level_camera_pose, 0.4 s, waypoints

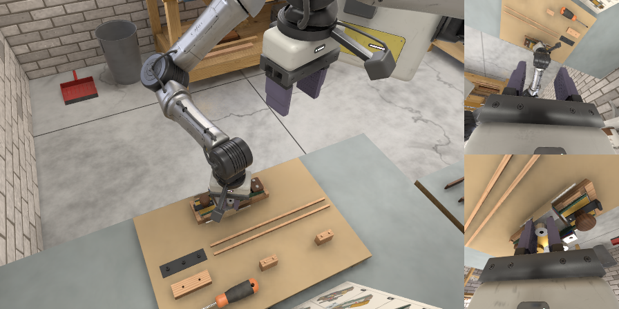R -2 724 459, 0 100 1, -99 0 11, 21. L 90 306 375, 0 100 0, -79 0 -61, 52. Base. Camera 808, 0 76 65, 100 0 0
R500681365500600501401500511021 L522576344500600500421500439052 B500500500

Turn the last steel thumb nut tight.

R500681364500600500453500588009
